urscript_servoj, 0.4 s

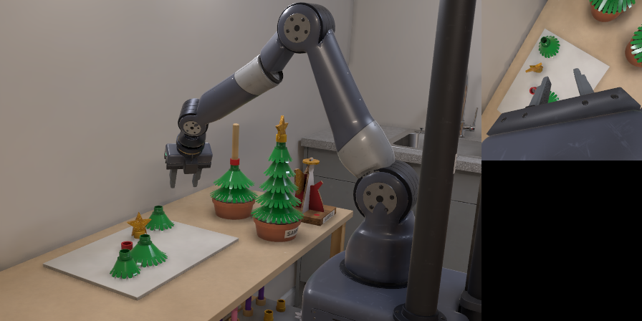R joints -3 37 87 -37 38 -109, 606 -52 181, 40 -35 -85, -67 -75 0, 48. Torso joints 566. Base. Camera -239 1067 588, 50 -83 -24, -85 -52 3
servoj([-0.0564, 0.6398, 1.5146, -0.6400, 0.6710, -1.9095])
rq_move(145)
set_torso([0.566])
set_base([0.000, 0.000, 0.0000])

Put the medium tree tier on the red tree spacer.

servoj([-0.2119, 0.6201, 1.5756, -0.6201, 0.5764, -2.0196])
